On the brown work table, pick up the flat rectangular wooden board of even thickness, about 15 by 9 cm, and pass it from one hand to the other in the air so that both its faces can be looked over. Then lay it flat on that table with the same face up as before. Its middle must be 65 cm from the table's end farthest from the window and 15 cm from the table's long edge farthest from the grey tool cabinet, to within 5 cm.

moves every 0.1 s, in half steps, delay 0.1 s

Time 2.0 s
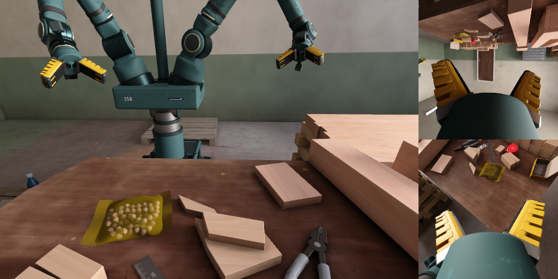C523 R417518390551560439424499435087e377419465 L577512435464548420587488453087e545422492

hold
L494506485502498500500
L487516462504494501500
L476526436508492501500
L470532422510488499500
L463538407512484500500
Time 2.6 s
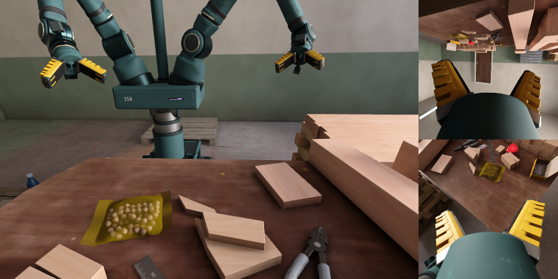C523 R417518390551560439424499435087e377419465 L573516424468552421590490457087e546423489

L462544400514482500500
L462546400518480500500
L461548396518478500500
L462550398520476501500
L464554401520476501500
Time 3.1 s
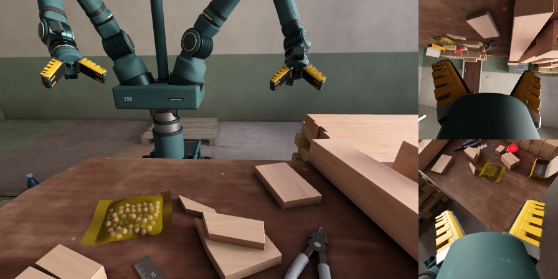C523 R417518390551560439424499435087e377419465 L564527400479562424595496470087e547427480

L464558401522474501500
L468558403522472501500
L468560403524470501500
L468566405526468501500
L469572407528468500500
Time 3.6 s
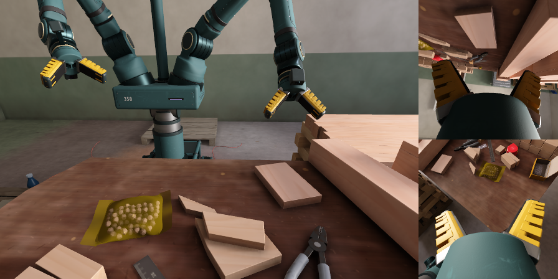C523 R417518390551560439424499435087e377419465 L555542375495576435600501493087e548438462

L475572414528468500500
L479566423524470501500
L484562435520476501500
L488550450514484500500
L492534469508490499500
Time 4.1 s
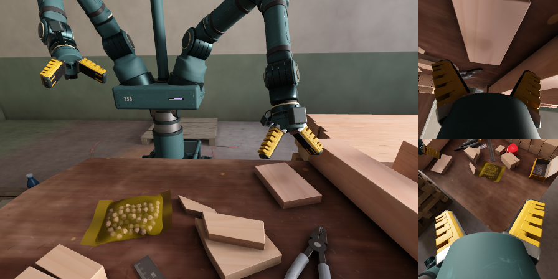C523 R417518390551560439424499435087e377419465 L549561355508588454598501518087e542458438

L496518481502494498500
hold
hold
hold
L500502500
L500512498
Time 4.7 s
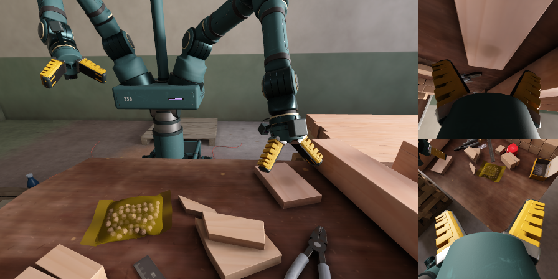C523 R417518390551560439424499435087e377419465 L548563353510589455598500521087e541461435

L501524494
L501534492
L499540490
L499536490
L501530492
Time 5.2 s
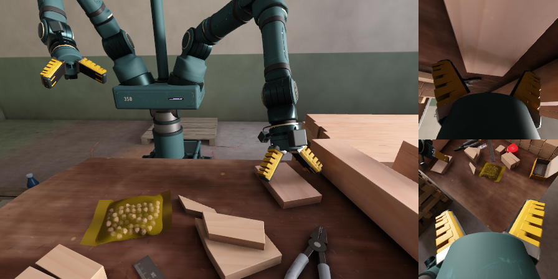C523 R417518390551560439424499435087e377419465 L548571351509589455598500520087e540467432

L502518496
L502512498500500500481
L500504498
hold
hold
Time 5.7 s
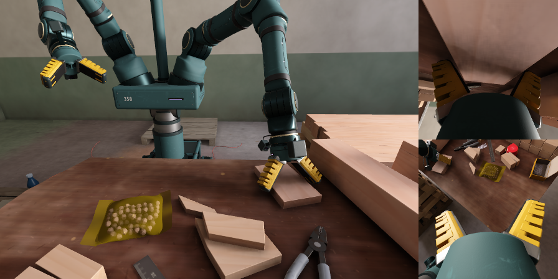C523 R417518390552560439424499435087e377419465 L548574350509589455598500521087e540470431

hold
hold
hold
hold
hold
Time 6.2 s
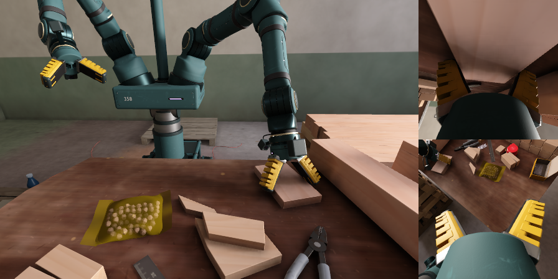C523 R417518390552560439424499435087e377419465 L548573350509589455598500521079e540470431

hold
L498506514
L496508530502500500500
L494508546504500501500
L493508554
L492510562504500501500
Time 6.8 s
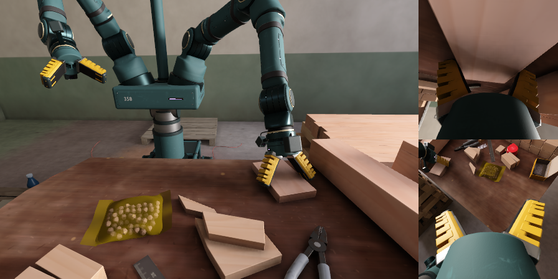C523 R417518390552560439424499435087e377419465 L547573357509589456598500520079e537464431

L490510565506500501500
L490510565506502501500
L492510563
L495510558504500501500e451480486
L496510546504498501510e471490492
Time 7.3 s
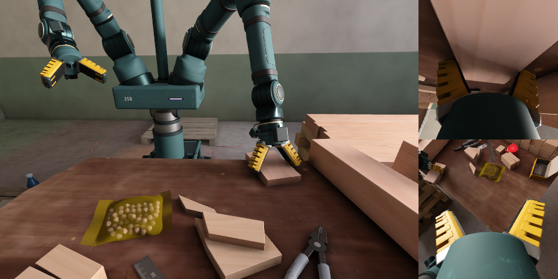C523 R417518390552560439424499435087e377419465 L545573372508590458598500519079e524455428

L500510534
L497510524504500501500
L498510514
hold
hold
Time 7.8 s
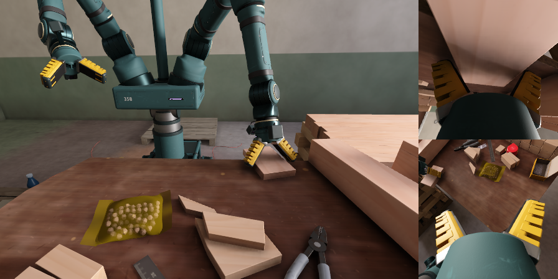C523 R418518390551560439424499435087e377419465 L545575378508591460598500520087e522454428

hold
hold
hold
L502486502498500502500
L503470508498500504497
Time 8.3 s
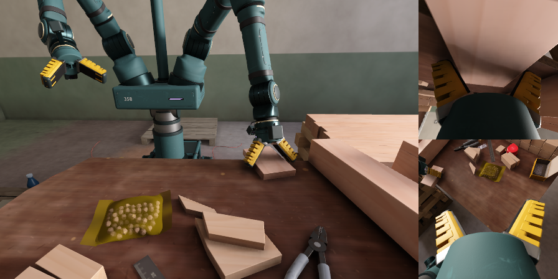C523 R417518390552560439424499435087e377419465 L545574378507591460598501519087e522453429

L503456523494498513500
L503452539491494523477
L503450559483490536500
L496454576478490548479
L497466584475488557500
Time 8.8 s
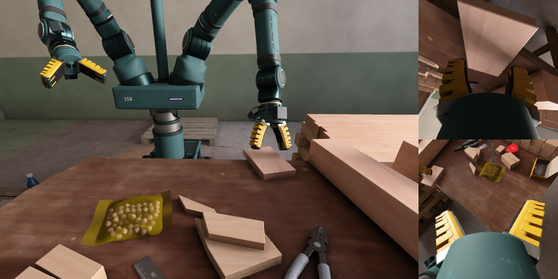C523 R417518390552560439424499435087e377419465 L545562389489586450594526524054e539443446

L502482581474486563500
L511502572471486567500
L518520563469484569500
R500500500 L520532549469484567500
L517542538471484569500
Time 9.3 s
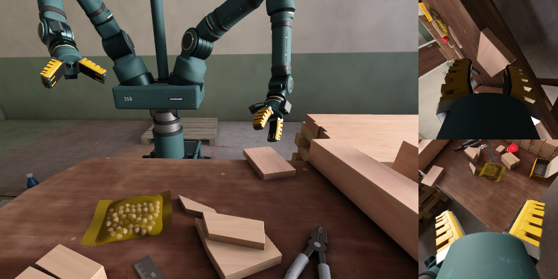C523 R417518390552560439424499435087e377419465 L548563406457555428561576521053e558454458

L513546526469486569500
L508550515469486567500
L505548509472486559500
L501538504478488550500
L500528502483490536500
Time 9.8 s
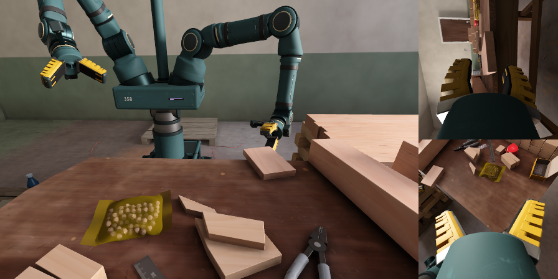C523 R417518390552560439424499435087e377419465 L550574410449510415511599505053e572485462

L500518500489492523500
L500508500495496511500
L500502500
hold
hold
L492500485500500500497
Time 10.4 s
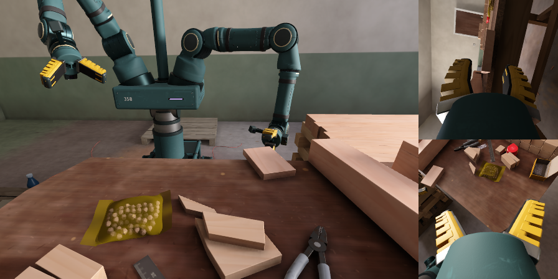C523 R417518390552560439424499435087e377419465 L550576410451500413500600500053e573492464

L486500470
L477500457
L476500453502500500491e485500472
L477498455e484500470
L481498459
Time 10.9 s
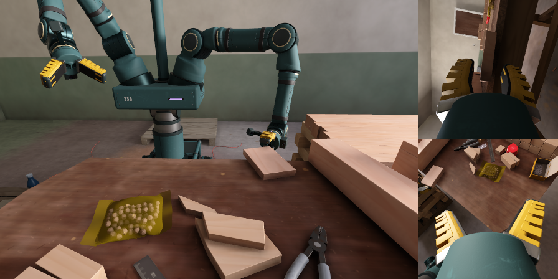C523 R417518390551560439424499435087e377419465 L546576402451500413500600500046e571493460

L487500474500498498500
L492500485500498498460
L497500496500500500460
L498500498500500500468
L500502500500500500500
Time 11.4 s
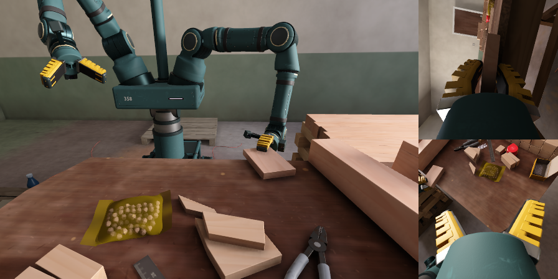C523 R417518390552560439424499435087e377419465 L543576396451500413500600500018e569493456

hold
hold
R513508492507500493487 L500486498498500498500
R529516481514498484465 L498470498495500491500
R542522471519498474500 L497454496489502478500
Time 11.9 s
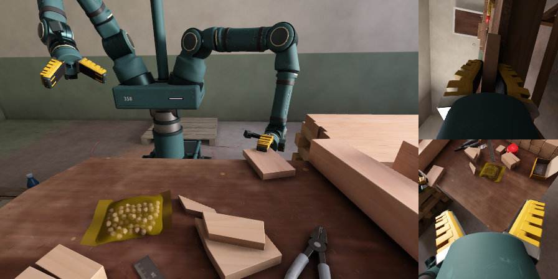C523 R418518390553560440424501435087e377419464 L543575396452500412500600500016e569492456

R548524468524496469500 L493448493478504463500
R557526465526496467500 L491446489467506445500
R559528463529496465500 L490452485460508434500
R559526465529496465500 L486456484455508426500
R557524467529496465500 L484456482451508423500
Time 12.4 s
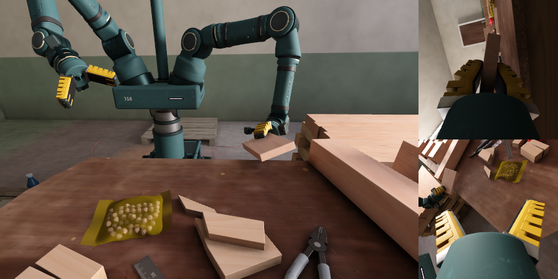C523 R431525381570556454431534436087e376430450 L541563394448500414536591478016e567481456

R557522467527496465500 L482456480447508423500
R557522467527498465500 L483460476449506425500
R558522469529498463500 L481462473447506423500
R556520471529496463500 L479462473447508425500
R554518473529496465500 L477464473445508427500
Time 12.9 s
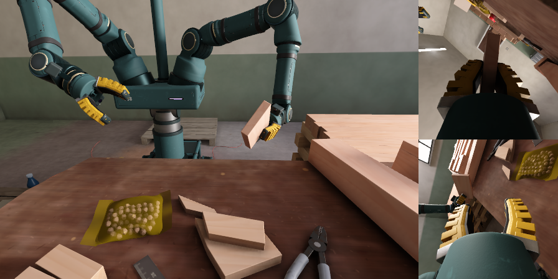C523 R446530373586541469449568447053e380446436 L537552388443500418578532446016e564472454

R554516473527496465500 L475466471445508428500
R556514473527498465500 L476468469445506428500e478476483
R556514473529498465500 L474466466443506426500
R556512475529496463500 L470470464441506428500
R553512476527496463500 L471472462440506430500
